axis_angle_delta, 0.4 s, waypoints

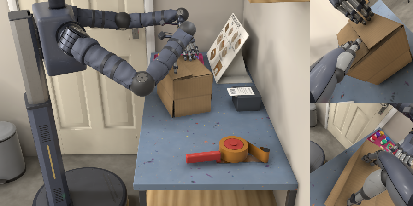R 478 -233 214, -12 -2 -99, 9 100 -3, 96, tips 15 -12 123, 21 106 124, 5 107 125, -14 107 122, -28 104 102. L 619 -63 170, -1 -9 -100, 23 97 -9, 30, tips 55 -104 74, 26 -143 98, 4 -155 100, -18 -145 97, -39 -123 85. Base. Camera -130 -1658 889, 30 82 -49, 93 -36 -4

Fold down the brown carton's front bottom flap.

right position: 0.2 -0.1 -1.3; rotation: -0.52 0.81 -0.28 1.8; thumb: 0.0 0.0 0.0; index: 0.0 0.0 0.0; middle: -0.1 0.0 0.1; ring: 0.1 0.0 0.0; little: 0.0 0.0 0.0
left position: -0.3 0.4 0.8; rotation: 0.99 -0.15 -0.05 2.1; gripper: 1.2; thumb: 0.0 0.0 0.0; index: 0.1 0.0 0.0; middle: 0.5 1.4 1.3; ring: 0.0 0.0 0.0
base: 0.0 0.0 0.0
